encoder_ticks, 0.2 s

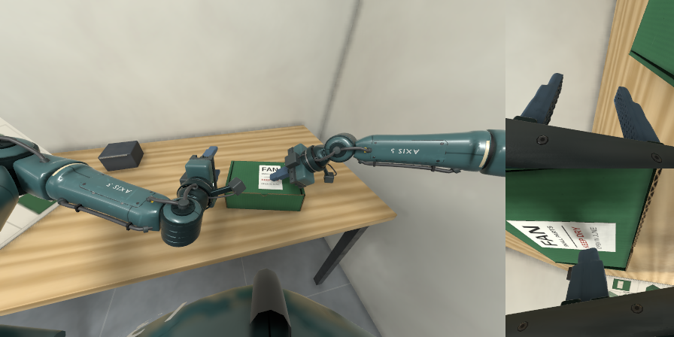R joints 101 40 -114 102 -68 29 -50, 504 -36 112, 22 67 -71, -95 -1 -31, 0. L joints 89 42 -110 140 -4 -98 15, 466 134 193, 98 1 -17, -17 0 -98, 60. Torso joints 316. Base. Head 4 40. Camera 114 6 473, 76 5 -65, 7 -100 0
3193,2500,755,3209,1278,2373,1481,0,3064,2524,793,3641,2000,932,2213,60,316,0,0,2048,2093,2505

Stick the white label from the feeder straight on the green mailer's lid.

3185,2501,740,3223,1255,2351,1495,0,3064,2523,793,3640,2000,931,2213,60,316,0,0,2048,2093,2505
